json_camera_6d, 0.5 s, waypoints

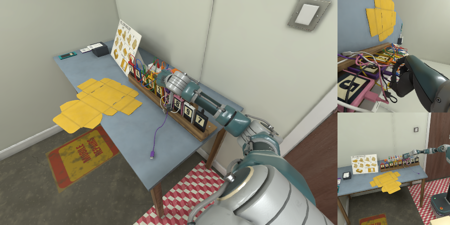R 6 -148 780, 35 -13 93, -90 -31 30, 0, tips 17 39 105, 22 53 107, 6 45 63, -10 43 56, -22 42 51. Base. Head -41 46. Camera 1445, 0 -69 -72
{"arm": {"position": [0.006, -0.148, 0.780], "rotation": [-0.248, 0.943, 0.222, -0.903, -0.308, 0.301], "gripper": 0.000, "thumb": [0.017, 0.039, 0.105], "index": [0.022, 0.053, 0.107], "middle": [0.006, 0.045, 0.063], "ring": [-0.010, 0.043, 0.056], "little": [-0.022, 0.042, 0.051]}, "base": [0.000, 0.000, 0.000], "head": [-0.719, 0.806]}

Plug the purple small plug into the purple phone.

{"arm": {"position": [0.007, -0.139, 0.786], "rotation": [-0.239, 0.947, 0.215, -0.903, -0.298, 0.309], "gripper": 0.000, "thumb": [0.018, 0.046, 0.102], "index": [0.021, 0.045, 0.103], "middle": [0.006, 0.045, 0.063], "ring": [-0.011, 0.044, 0.055], "little": [-0.022, 0.042, 0.051]}, "base": [0.000, 0.000, 0.000], "head": [-0.719, 0.807]}
